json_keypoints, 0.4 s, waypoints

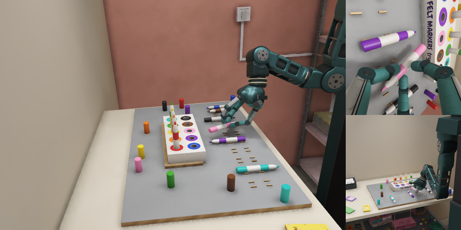R 455 -108 64, 59 -22 -78, 38 -78 50, 20, tips 0 -15 151, 21 12 153, -14 8 154. Camera 947 638 498, -32 -85 -41, -93 38 -6
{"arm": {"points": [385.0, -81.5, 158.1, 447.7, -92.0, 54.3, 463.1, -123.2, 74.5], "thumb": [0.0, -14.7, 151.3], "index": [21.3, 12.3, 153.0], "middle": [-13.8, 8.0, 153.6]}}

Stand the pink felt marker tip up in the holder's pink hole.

{"arm": {"points": [402.5, -73.8, 158.6, 472.6, -100.8, 64.1, 488.9, -108.4, 81.8], "thumb": [0.0, -5.4, 146.6], "index": [21.4, 12.0, 153.0], "middle": [-0.2, 0.2, 146.0]}}
